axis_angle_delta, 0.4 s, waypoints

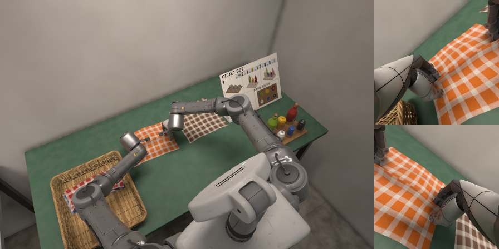R 749 -117 18, -8 1 -100, 99 -7 -8, 27, tips 15 29 134, 25 73 135, 7 73 135, -12 72 131. L 764 89 18, -8 1 -100, -99 7 8, 27, tips 15 -30 134, 24 -72 135, 6 -74 135, -11 -73 131. Base. Camera -41 192 1165, 55 -30 -78, -50 -87 -1

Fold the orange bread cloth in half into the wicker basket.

right position: 0.2 0.0 -0.2; rotation: -0.28 -0.96 0.03 1.3; gripper: 2.0; thumb: 0.1 0.4 0.0; index: 0.0 -0.4 0.0; middle: 0.0 -0.4 0.0; ring: 0.0 -0.5 0.0
left position: 0.3 0.0 -0.1; rotation: -0.23 -0.97 0.01 1.7; gripper: 2.1; thumb: 0.1 -0.3 0.0; index: 0.0 0.5 0.0; middle: 0.0 0.6 0.0; ring: 0.0 0.6 0.0
base: 0.0 0.0 0.0
